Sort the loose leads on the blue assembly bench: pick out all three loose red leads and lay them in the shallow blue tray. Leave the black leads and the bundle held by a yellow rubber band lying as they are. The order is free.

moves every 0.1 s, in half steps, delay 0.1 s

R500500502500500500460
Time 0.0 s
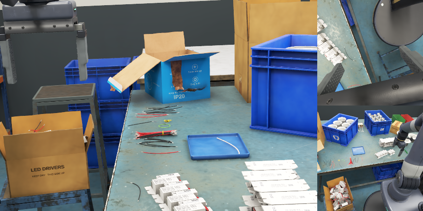C515 R452538444500600499400500499110e390427466

R504504509500506500460
R512514519500516500460
R521524532500526500460
R530530545500534500460
R534536554500536500460
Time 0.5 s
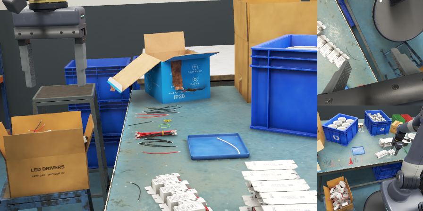C515 R456542449500600499401500513075e393428466

R538542561500536500460
R540542562500536500460
R542542562500536500461
R538542561500536500500
R538542561500536498500
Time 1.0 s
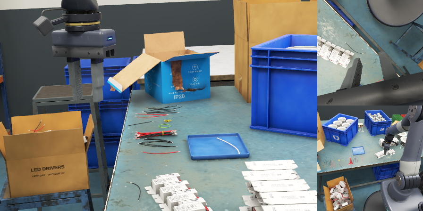C515 R467553465500600499411500546030e408432469

R540544562500536498500
R540544562500536500500
R540542562502536500500
R540542562502536499500
R540544562500538498500
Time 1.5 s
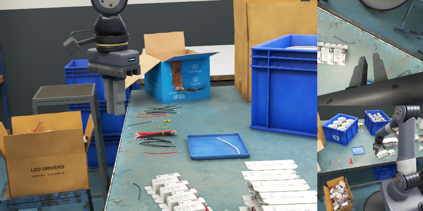C515 R479566484500600499435500576014e426443478

R538542561500536500500
R538542561500536500500
R538542561500536498500
R539542559500536498500
R539544559500536500500
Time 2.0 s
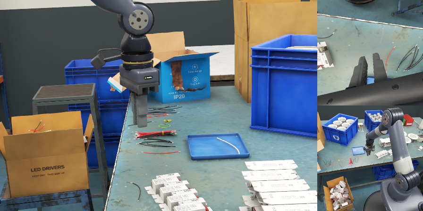C515 R489577499500600499461501592014e435452486

R535548552500536500500
R528554544500536498500
R519556530502536499500
R510550517502534499500
R502538507500526498500
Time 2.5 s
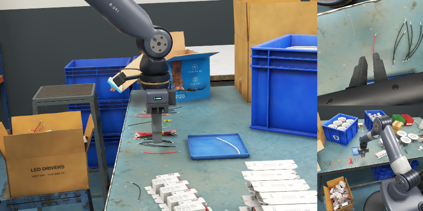C515 R497591510499600500494500600014e445467495

R500528502500516500500
R498514500500508500500
hold
R498500500
hold
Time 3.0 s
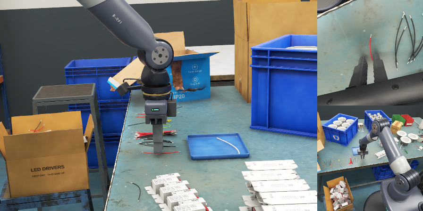C515 R497597511500600500505500600014e448472496

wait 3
R498498500
hold
R498498500
hold
R498498500
hold
R500502500
R502504500
R504506501
R504506501500502500500
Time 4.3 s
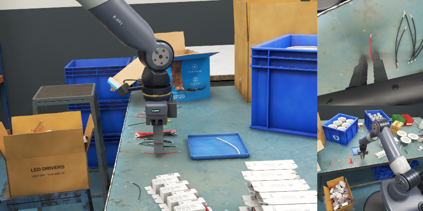C515 R498597511499600500505500600014e448472496

R504506501
R504506501
R502506500
R498498500
R500498500
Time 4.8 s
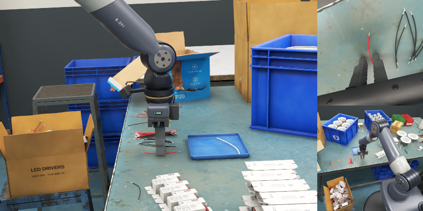C515 R499598511499600500506500600014e449474496

hold
hold
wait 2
R498500501500500498497
hold
R498498500500500500497
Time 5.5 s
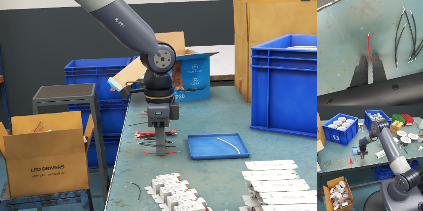C515 R499599511500600500506500600011e449474496

R498498500
R500500500500502500497
hold
R498498500500500500500
R498488500
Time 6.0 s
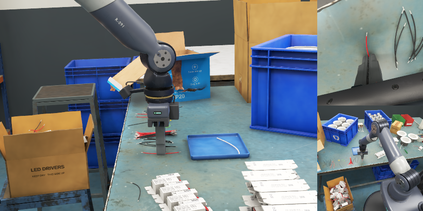C515 R499598511500600500507500600001e449474496

R498478500
R500468500
R500462500
R498464500
R498472500
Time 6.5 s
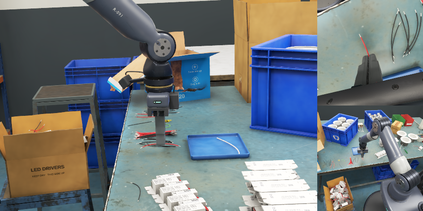C515 R499591511500600500507500600001e447469496

R498484500
hold
hold
hold
R521498499500502500500
R545496495500506500500
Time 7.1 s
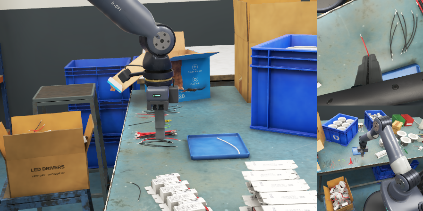C515 R499589511500600500507500600001e445467495

R566496490500510500500
R579496489500512500500
R587498489500512500500
R589502489500512498500
R570516491500510498500
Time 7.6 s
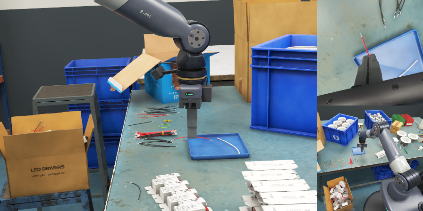C515 R520588508499600500517500599001e452479493

R548530491500510500500
R526534496500510498500
R510532500500506498500
R502522500
R498514500
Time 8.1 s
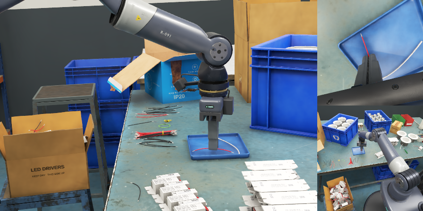C515 R529596507499600500524500597001e458494492

hold
hold
hold
R498498500500502500513
hold
hold
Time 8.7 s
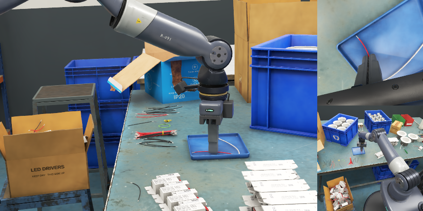C515 R529597507500600500525500597004e458495492

hold
R498496501
R498484501
R496470507
R486460523500498500500
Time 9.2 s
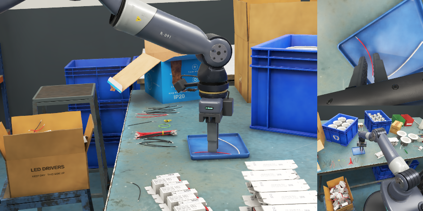C515 R529595507500600500525500597014e458494492

R474460545500496500500
R464472569500494500500
R456488586500494500500
R450496593500494500500
R450496595500494500500
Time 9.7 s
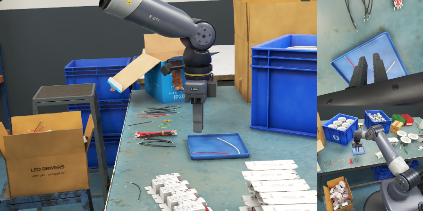C515 R520588527500600500520500598014e452485502

R447498596500494500500
R448500594500494500500
R450498595500494500500
R450498595500494500500
R450498595500494500500
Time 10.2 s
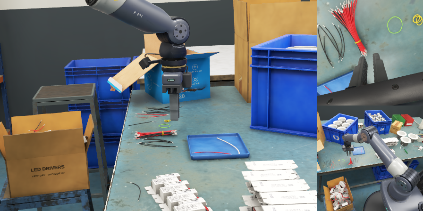C515 R507588550500600500515500599014e446484514

R450498595502494500500
R450498593502494500500
R450500595500494500500
R453502589500494500500
R457508580502494500500
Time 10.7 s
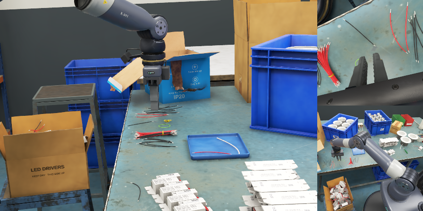C515 R493588579500600499509501600014e437489530

R466520562502494500500
R478532540500494500500
R487532519
R494526507
R498514500
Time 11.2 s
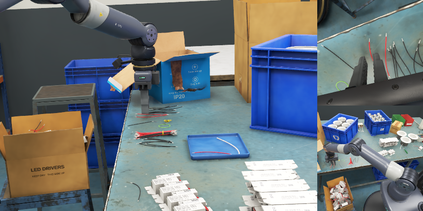C515 R488596589500600499505501600014e434499536

hold
R499498498500498500500
hold
hold
R500498500
R502500500
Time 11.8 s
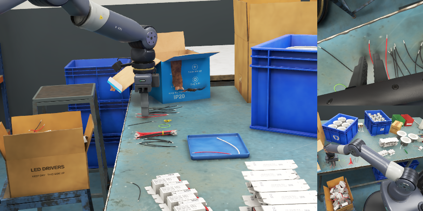C515 R487596589500600499504501600014e435499536

R504502499
R504502499502502499500
R504504501
R502506500
R500506498
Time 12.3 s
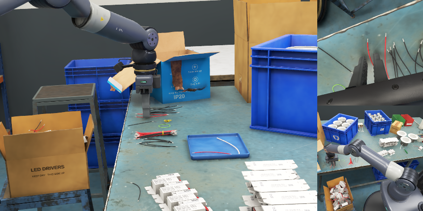C515 R489597589500600500505500600014e435501536

R499506498
R499508498
R499498498
hold
hold
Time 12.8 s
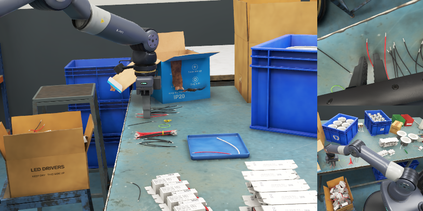C515 R489598589500600500505500600014e435501536

hold
R498498500
hold
R498498500500500500497
hold
R498498500500500500497
hold
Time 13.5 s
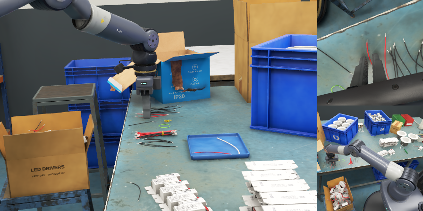C515 R489598589500600500505500600008e435501536

R499498498500500500497
hold
R500496500500500500497
R500488500
R499478498
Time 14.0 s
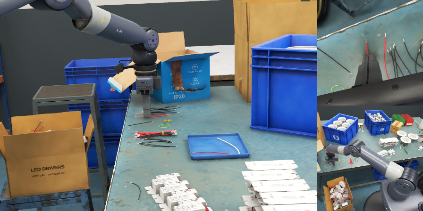C515 R489598589500600500505500600000e435502536

R499466498
R498462500
R498464500
R499470498
R500482498
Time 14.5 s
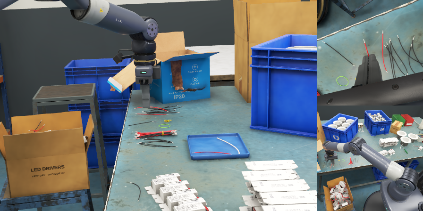C515 R489590589500600500505500600000e434496535

hold
R498498500
hold
hold
R510498478500508500500
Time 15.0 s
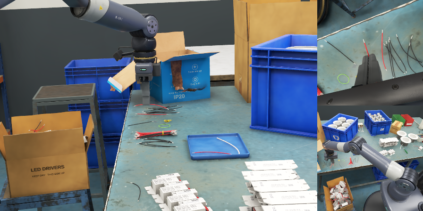C515 R489588589500600500505500600000e434495535

R522496454500516500500
R533496434500520500500
R539496419500524500500
R545496410500526500500
R548496405500526500500
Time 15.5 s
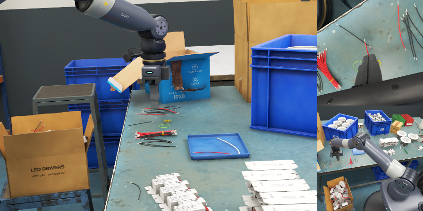C515 R497588574500600500522500597000e438489529

R549496403500526500500
R547496402500526500500
R547496402498526500500
R549496403498526500500
R546496404500526500500
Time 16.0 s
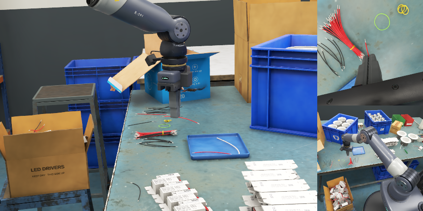C515 R510587547500600500546500589000e446485515

R547496402500526500500
R546498406498524500500
R544504412498524500500
R534516430500526498500
R523530450500526498500
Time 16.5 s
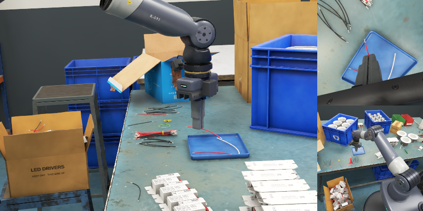C515 R523588522499600500566500575000e453487501

R513536474498518500500
R505532489498512500500
R499524498
R498512500
R498506501
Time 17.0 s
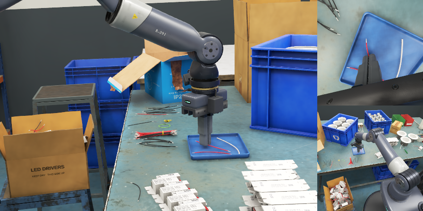C515 R526596517500600500575500566000e456493497

hold
hold
hold
R498498500500500500514
hold
hold
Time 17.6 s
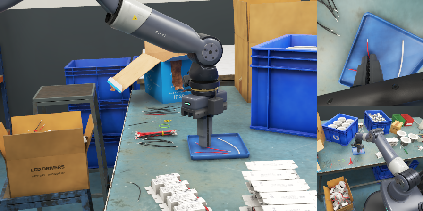C515 R525597517500600500575500566008e456494498

hold
R500490500
R498476501
R492462515500496500500
R485458537500490498500
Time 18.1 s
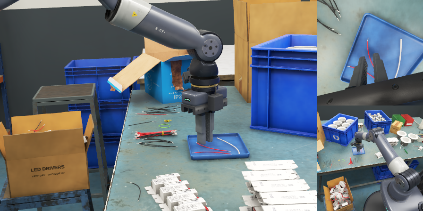C515 R525594518500600500575500566014e456492497

R476464564500484498500
R465482584498480500500
R459494599499478498500
R458498601499476498500
R458498601499476498500
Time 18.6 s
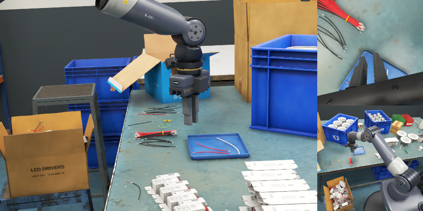C515 R517588539502600499562500578014e451487507

R459498599500476498500
R459498599500478498500
R458498601499478498500
R460498603499476498500
R458500601500476498500
